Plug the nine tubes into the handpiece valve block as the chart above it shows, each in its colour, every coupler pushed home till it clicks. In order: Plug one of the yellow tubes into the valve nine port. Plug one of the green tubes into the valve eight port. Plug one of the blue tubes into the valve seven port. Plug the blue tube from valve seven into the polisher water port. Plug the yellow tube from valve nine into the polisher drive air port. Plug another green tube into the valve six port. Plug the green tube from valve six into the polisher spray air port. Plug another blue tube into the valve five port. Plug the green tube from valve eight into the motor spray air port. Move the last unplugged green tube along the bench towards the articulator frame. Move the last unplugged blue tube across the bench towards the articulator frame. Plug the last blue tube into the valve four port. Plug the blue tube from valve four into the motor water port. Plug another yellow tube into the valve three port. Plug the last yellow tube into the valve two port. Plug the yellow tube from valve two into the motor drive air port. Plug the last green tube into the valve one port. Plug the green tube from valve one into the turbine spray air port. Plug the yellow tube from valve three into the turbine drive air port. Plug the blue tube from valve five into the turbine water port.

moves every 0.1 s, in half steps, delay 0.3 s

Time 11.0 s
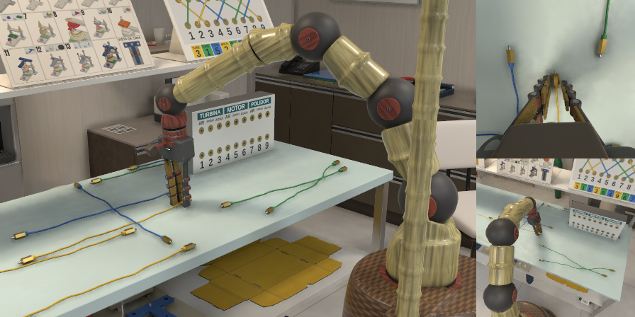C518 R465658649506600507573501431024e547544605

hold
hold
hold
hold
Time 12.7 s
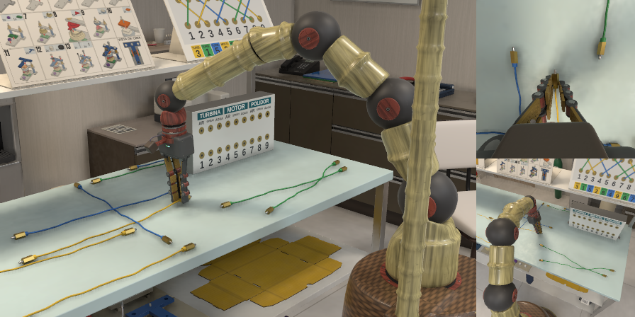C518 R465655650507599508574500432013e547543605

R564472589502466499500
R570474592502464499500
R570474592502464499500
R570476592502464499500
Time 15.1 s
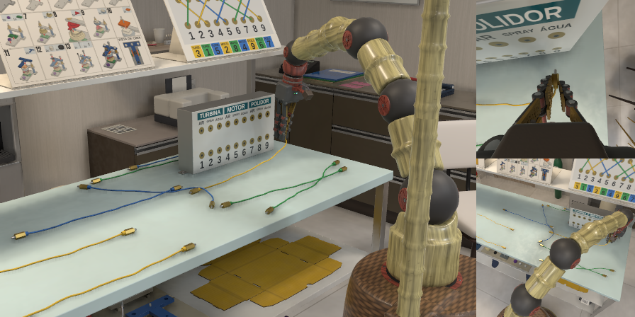C518 R540644760487598512572501569013e582554654

R488500507
R498496501
R500496500
hold
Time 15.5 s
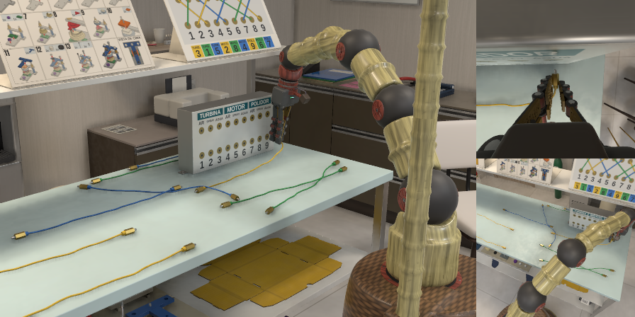C518 R536647765486598512568500574013e580559658

hold
hold
hold
R500494494
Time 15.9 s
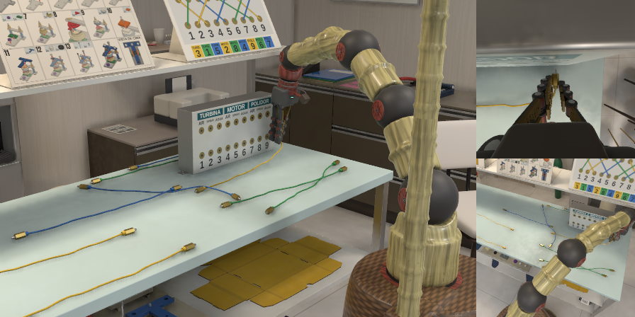C518 R536647765486598512568500574013e580559659

hold
R500494494
hold
hold
R498496501
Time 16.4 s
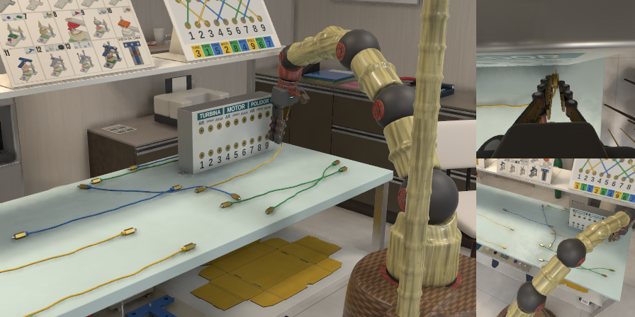C518 R536647764486598512568500574013e580559658

R495498505
R492498506501498498500
R493498504
R493496504
R493494504
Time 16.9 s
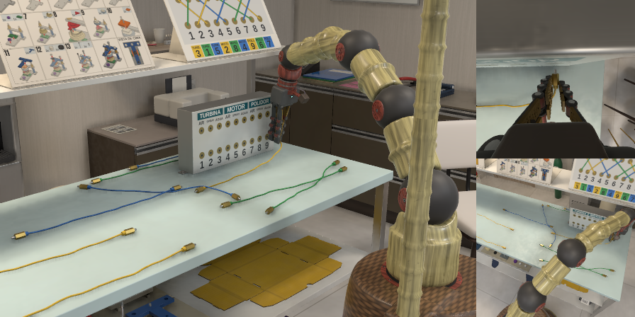C518 R535647765486598512568500574013e580560659

R493488504
R493482504
R493480504
R490482507
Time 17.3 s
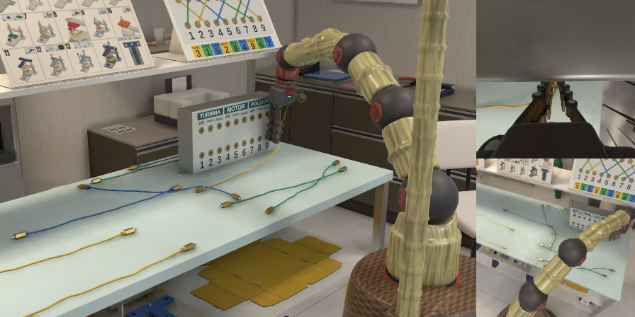C518 R534647767487598512567500574013e579562660

R490484507
R489488509
R489490509
R490492507
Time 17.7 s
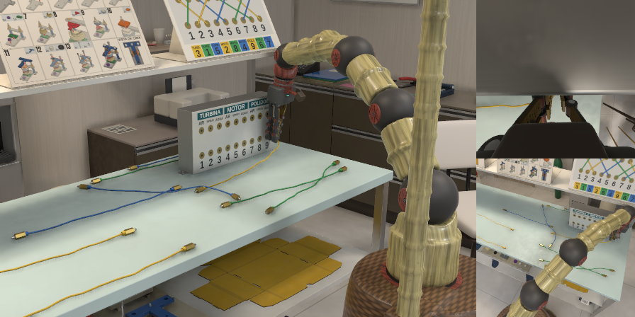C518 R533647767488599510567500574013e578564662

R493492504503500503500
R493494504
R490492506
R490492507
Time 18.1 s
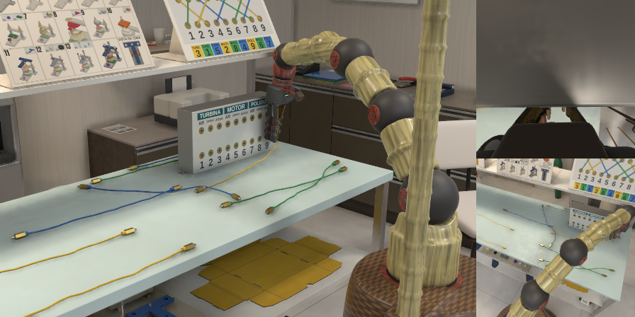C518 R533647768488599511567500574013e577565663

R487492509
hold
hold
hold
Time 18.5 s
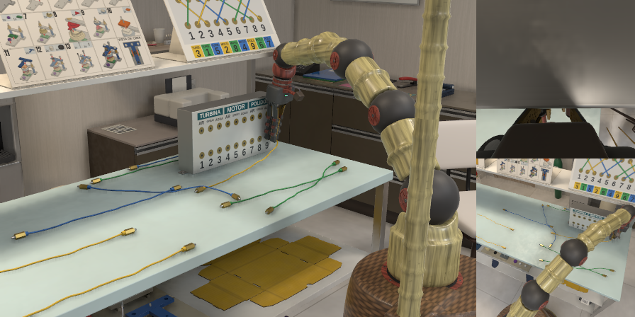C518 R533647768488599510567501574013e577566664

R495494503
R501496496
R504496495
hold
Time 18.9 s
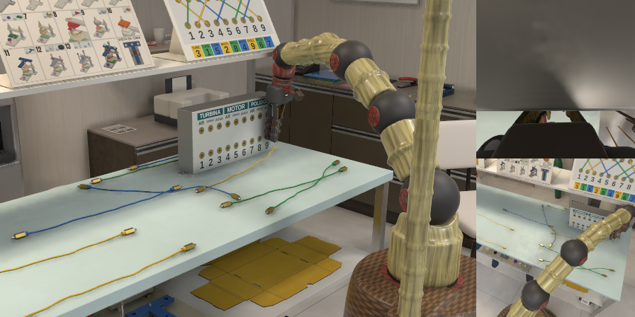C518 R533647768488599510567501574013e577567664

R502494494
hold
R502494494500500500510
hold
